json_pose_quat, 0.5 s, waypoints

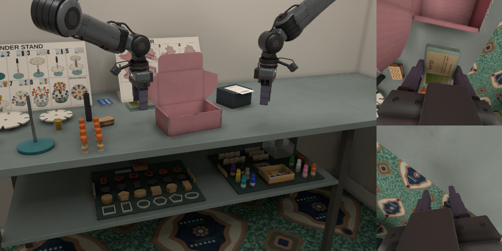R 85 -291 122, 0 0 -100, 77 -64 0, 40. L 192 150 117, 0 0 -100, -99 -10 0, 63. Base. Camera -996 374 522, 88 -30 -38, -32 -95 1
{"right": {"position": [0.085, -0.291, 0.122], "rotation": [0.000, -0.904, -0.427, -0.002], "gripper": 0.040}, "left": {"position": [0.192, 0.150, 0.117], "rotation": [0.000, 0.742, -0.670, 0.000], "gripper": 0.063}, "base": [0.000, 0.000, 0.000]}

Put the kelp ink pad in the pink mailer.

{"right": {"position": [0.086, -0.291, 0.122], "rotation": [0.000, -0.905, -0.426, -0.002]}, "left": {"position": [0.201, 0.020, 0.107], "rotation": [0.001, 0.742, -0.670, 0.001], "gripper": 0.059}, "base": [0.001, 0.000, 0.000]}
